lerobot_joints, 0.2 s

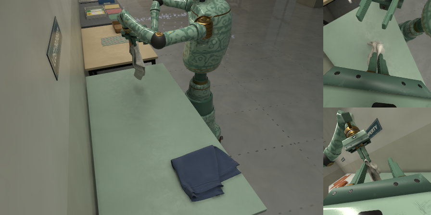R joints 107 13 -142 108 -34 -79 -163, 488 59 1194, 54 82 17, 83 -49 -27, 60. L joints 90 37 -72 84 145 -120 -21, 493 160 1205, -13 -32 -94, -93 36 1, 5. Torso joints 448. Base. Camera 218 1580 1791, 6 -78 -63, -100 -5 -3
{"right_j1.pos": 106.7, "right_j2.pos": 13.1, "right_j3.pos": -142.3, "right_j4.pos": 108.2, "right_j5.pos": -33.6, "right_j6.pos": -78.9, "right_j7.pos": -163.4, "right_grip.pos": 55, "left_j1.pos": 90.1, "left_j2.pos": 36.6, "left_j3.pos": -72.3, "left_j4.pos": 83.5, "left_j5.pos": 145.0, "left_j6.pos": -119.7, "left_j7.pos": -20.8, "left_grip.pos": 4, "t1.pos": 448.3, "forward.pos": 0.0, "left.pos": 0.0, "turn_left.pos": 0.0}

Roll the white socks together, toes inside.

{"right_j1.pos": 106.6, "right_j2.pos": 12.0, "right_j3.pos": -145.1, "right_j4.pos": 107.9, "right_j5.pos": -41.4, "right_j6.pos": -76.2, "right_j7.pos": -169.1, "right_grip.pos": 55, "left_j1.pos": 89.7, "left_j2.pos": 36.6, "left_j3.pos": -72.2, "left_j4.pos": 83.4, "left_j5.pos": 144.6, "left_j6.pos": -119.5, "left_j7.pos": -21.2, "left_grip.pos": 0, "t1.pos": 450.5, "forward.pos": 0.3, "left.pos": -0.1, "turn_left.pos": 0.0}
